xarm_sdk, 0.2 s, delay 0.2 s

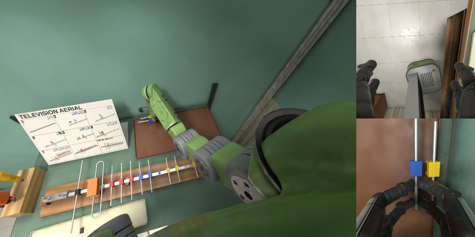R 613 -123 32, 8 -1 -100, 97 -21 8, 1, tips 19 -7 147, 18 10 146, -18 9 146, -18 -8 146. L 20 541 134, 0 0 -100, 96 -28 0, 126, tips 18 74 147, 18 -74 147, -18 -74 147, -18 74 147. Base. Head -25 55. Camera 98 -29 765, 52 -24 -82, -42 -91 0
right.set_servo_cartesian([613.4, -123.1, 32.1, 175.6, -0.1, 77.7])
right.set_gripper_position(4)
right.move_thumb(18.9, -7.0, 146.5)
right.move_index(18.4, 9.6, 146.4)
right.move_middle(-18.4, 8.8, 146.3)
right.move_ring(-18.4, -7.9, 146.1)
left.set_servo_cartesian([19.6, 541.1, 134.3, -179.9, -0.2, 73.7])
left.set_gripper_position(850)
left.move_thumb(18.4, 74.0, 146.6)
left.move_index(18.4, -74.1, 146.5)
left.move_middle(-18.4, -74.1, 146.5)
left.move_ring(-18.4, 74.1, 146.5)
base.move(0.0, 0.0, 0.0)
head.move(-25.0, 55.1)

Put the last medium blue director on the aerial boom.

right.set_servo_cartesian([572.9, -109.7, 52.8, 176.2, -0.3, 91.0])
right.set_gripper_position(0)
right.move_thumb(18.9, 4.7, 141.3)
right.move_index(18.4, -7.3, 138.3)
right.move_middle(-18.4, -7.9, 138.5)
right.move_ring(-18.4, 7.2, 138.5)
left.set_servo_cartesian([19.8, 541.1, 134.3, -179.9, -0.1, 73.7])
